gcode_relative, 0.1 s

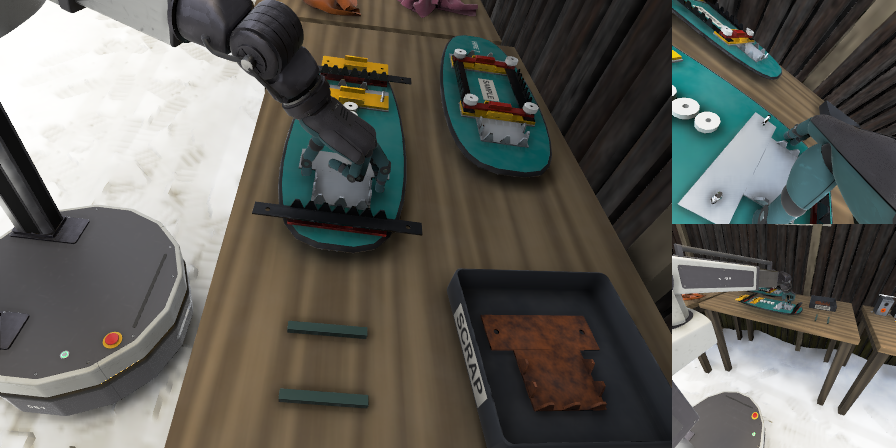R 725 -165 909, 0 2 -100, 100 -7 0, 93, tips 15 -10 122, 24 104 119, 6 105 123, -9 31 76, -18 32 68. Base. Camera 703 -666 1338, 3 68 -73, 99 7 10

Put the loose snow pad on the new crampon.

G91 G1 X0.0 Y0.1 Z4.7
